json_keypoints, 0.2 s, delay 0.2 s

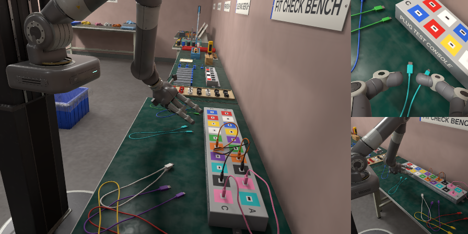R 467 286 828, 47 42 -78, 78 -60 16, 22, tips 0 -23 158, 30 125 157, 0 22 160, -30 124 157. Base. Camera 689 -799 1280, -20 90 -39, 97 24 6
{"arm": {"points": [410.0, 236.1, 921.0, 450.3, 298.6, 824.5, 483.3, 273.4, 831.2], "thumb": [0.0, -23.5, 157.6], "index": [30.3, 124.7, 156.8], "middle": [0.0, 21.9, 160.4], "ring": [-30.3, 124.5, 157.0]}, "base": [0.0, 0.0, 0.000]}

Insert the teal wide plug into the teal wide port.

{"arm": {"points": [396.0, 215.0, 866.8, 456.9, 291.6, 794.3, 486.7, 263.0, 801.2], "thumb": [0.0, -23.9, 157.6], "index": [30.3, 124.7, 156.5], "middle": [0.0, 21.7, 160.2], "ring": [-30.3, 125.1, 157.3]}}
